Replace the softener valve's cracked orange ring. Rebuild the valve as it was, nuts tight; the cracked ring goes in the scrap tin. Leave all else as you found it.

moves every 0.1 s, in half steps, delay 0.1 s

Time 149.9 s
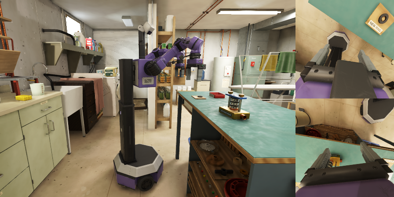C513 R574527489500600500464500593094e570463572 L582533629500600500536500407094e529469694

hold
B500500499
B500500495
B500500490
B500500485
B500500481
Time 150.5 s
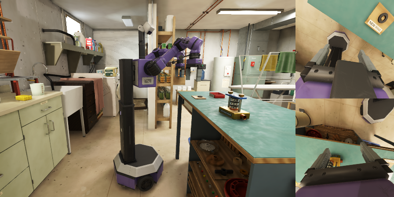C513 R573527488500600500465500594094e569463571 L582533628500600500534500406094e530469693

B500500476
R498500499 B500500471
B500500466
B500500461
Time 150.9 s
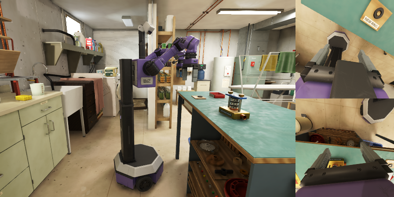C513 R564527482500600500472500596094e566463565 L583533621500600500528500404094e535469690

R498500499 L500500497 B500500457
B500500453
B500500449
B500500445
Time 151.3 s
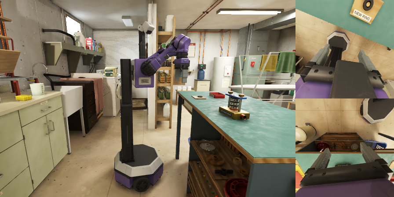C513 R548527472500600500483500599094e560463554 L583533608500600500516500401094e544469682

B500500442
R498500499 B500500438
B500500434
B500500430
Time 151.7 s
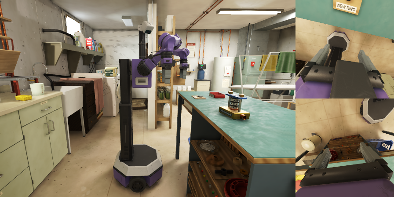C513 R524527462500600500500500600094e550463541 L581533590500600500500500400094e555469670

R497500500 B500500428
B500500425
B500500422
B500500419
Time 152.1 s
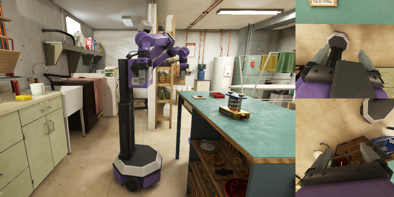C513 R492527456500600500521500598094e534463528 L575533569500600500479500402094e566469652

B500500417
L498498499 B500500416
B500500414
B500500412
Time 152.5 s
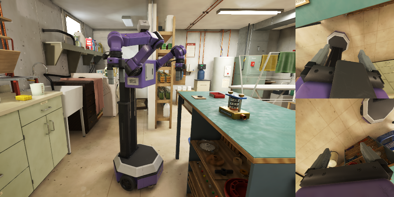C513 R454527457500600500543500590094e512463517 L562533547500600500456500410094e573469630

L499500502 B500500410
B500500410
B500500409
R499498502 B500500409
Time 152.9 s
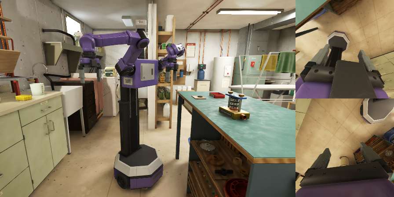C513 R416527468500600500565500576094e487463511 L543533528500600500435500424094e575469605

B500500408
B500500408
B500500409
B500500410
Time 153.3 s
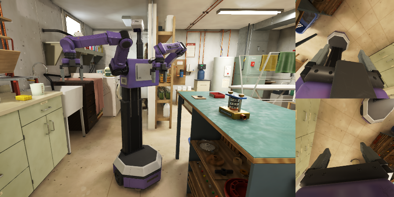C513 R380527489500600500583500556094e461462512 L519533513500600500417500444094e570469580

B500500411
B500500411
B500500413
B500500414
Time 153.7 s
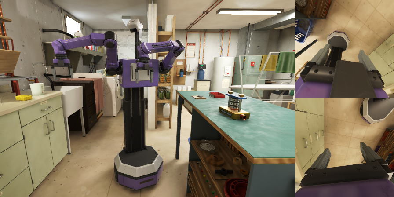C513 R352527518500600500594500533094e436462520 L492533506500600500406500467094e559469557

B500500417
B500500419
B500500422
B500500424
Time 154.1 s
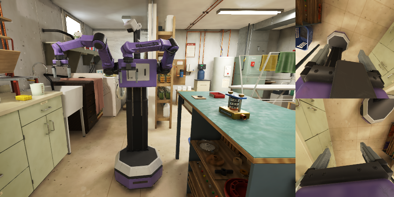C513 R334527551500600500600500510094e415462532 L467533505500600500400500491094e543469539

B500500427
B500500430
R501500498 B500500433
B500500437
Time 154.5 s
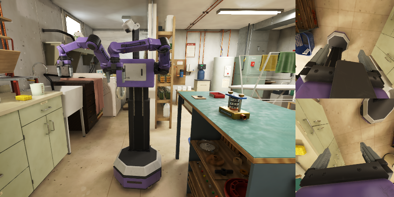C513 R324527583500600500599500488094e400462548 L444533510500600500401500512094e526469527

B500500440
B500500444
B500500448
B500500453
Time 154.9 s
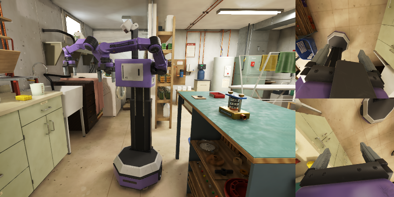C513 R322527610500600500596500471094e390463562 L427533518500600500404500529094e511469519

L503500500 B500500457
B500500461
B500500466
B500500470
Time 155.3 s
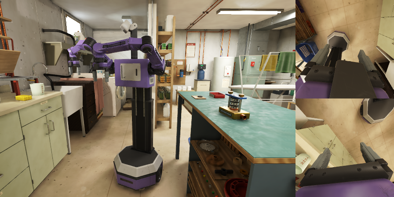C513 R323527630500600500591500459094e384463574 L416533525500600500409500541094e499469516

R501500498 B500500475
L501500498 B500500479
R500500497 B500500485
R500498497 B500500490
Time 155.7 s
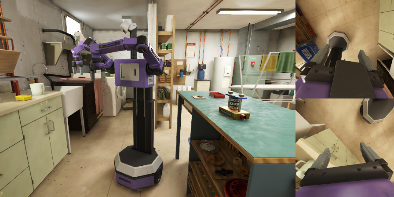C513 R325527642500600500588500452094e382463581 L410533530500600500412500548094e492469514

B500500495
B501500499
B503500506
B507500513
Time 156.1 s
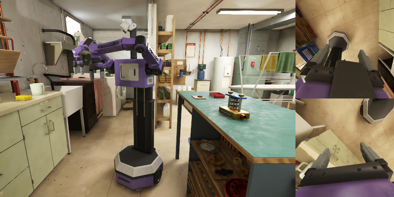C513 R325527644500600500587500450094e381463582 L408533531500600500413500550094e490469514

B512500522
R499500494 L501500496 B516500528
R500500493 B520501535
B524501541
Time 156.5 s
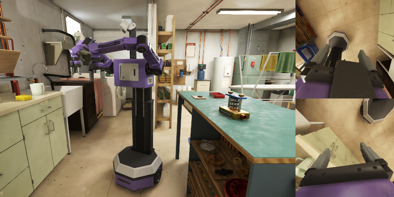C513 R321527633500600500589500455094e381463574 L410533524500600500411500545094e493469511

L502500497 B527501547
R501500496 B530501552
B534502559
B537502565
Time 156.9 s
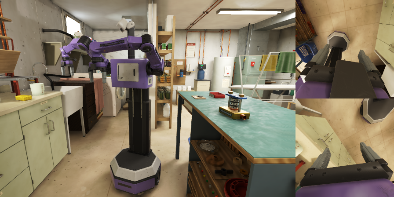C513 R315527602500600500594500467094e382463551 L418533506500600500406500533094e501469504

B540503569
R502498497 B542503572
B544503576
B546503579
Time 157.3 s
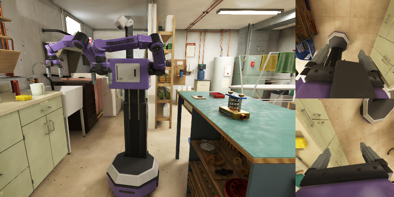C513 R313527554500600500599500487094e389463518 L433533481500600500401500514094e515469496

B548504583
L504500501 B549504585
L506500499 B550504586
B551504586
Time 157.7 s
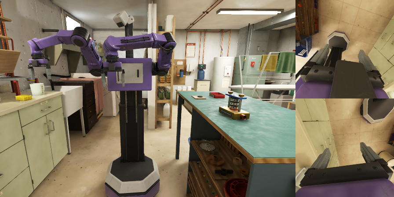C513 R324527499500600500599500511094e406463482 L457533456500600500401500490094e534469490

R502498501 B551505588
B551505588
B550505586
B550504584
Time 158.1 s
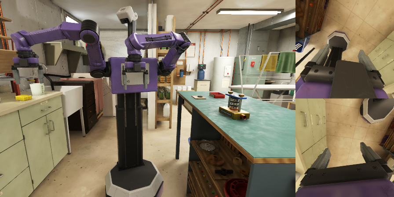C513 R349527443500600500593500536094e433463448 L490533436500600500406500465094e555469489

B549504583
B548504581
B545504579
B543504575
